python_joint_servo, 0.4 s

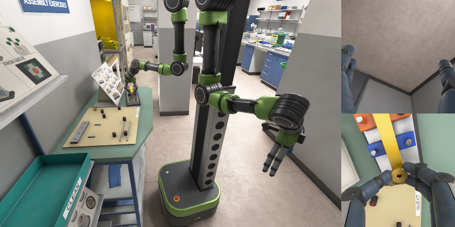R joints 42 -11 103 22 -59 144, 374 -441 100, -1 1 -100, -98 22 2, 14, tips 0 -16 144, 12 15 146, -12 15 146. L joints 100 0 110 -44 -108 -94, -59 576 210, -4 6 -100, -95 -33 2, 126, tips 0 75 145, 12 -74 147, -12 -74 147. Torso joints 833. Base. Camera 447 871 649, -26 -82 -51, -96 29 2
right.servo_j([0.741, -0.195, 1.799, 0.384, -1.026, 2.521])
right.gripper.move(0.014)
right.move_thumb(0.000, -0.016, 0.144)
right.move_index(0.012, 0.015, 0.146)
right.move_middle(-0.012, 0.015, 0.146)
left.servo_j([1.744, -0.006, 1.923, -0.764, -1.878, -1.643])
left.gripper.move(0.126)
left.move_thumb(0.000, 0.075, 0.145)
left.move_index(0.012, -0.074, 0.147)
left.move_middle(-0.012, -0.074, 0.147)
torso.move(0.833)
base.move(0.000, 0.000, 0.000)

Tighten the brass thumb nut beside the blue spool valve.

right.servo_j([0.688, -0.221, 1.824, 0.183, -0.922, 2.860])
right.gripper.move(0.000)
right.move_thumb(0.000, 0.001, 0.137)
right.move_index(0.012, 0.002, 0.141)
right.move_middle(-0.012, 0.003, 0.141)
left.servo_j([1.744, -0.005, 1.921, -0.763, -1.878, -1.643])
